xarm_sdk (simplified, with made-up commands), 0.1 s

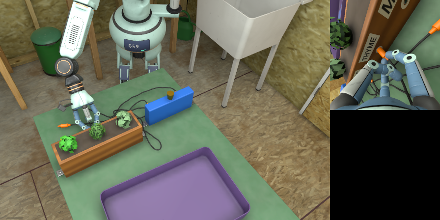R 674 -152 855, 61 35 -71, -63 -34 -70, 17, tips 0 28 102, 10 4 144, -9 5 143. Base. Camera 1307 80 1723, -64 5 -77, 3 100 4
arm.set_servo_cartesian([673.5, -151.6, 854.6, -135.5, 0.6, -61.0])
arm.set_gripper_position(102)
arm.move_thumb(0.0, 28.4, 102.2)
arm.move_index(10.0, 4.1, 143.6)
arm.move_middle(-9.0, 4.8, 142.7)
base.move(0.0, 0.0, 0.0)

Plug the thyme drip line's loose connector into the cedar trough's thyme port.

arm.set_servo_cartesian([667.1, -154.2, 852.4, -135.4, 0.7, -60.9])
arm.set_gripper_position(6)
arm.move_thumb(0.0, 28.3, 102.1)
arm.move_index(-2.1, 3.7, 138.6)
arm.move_middle(1.4, 4.3, 137.7)
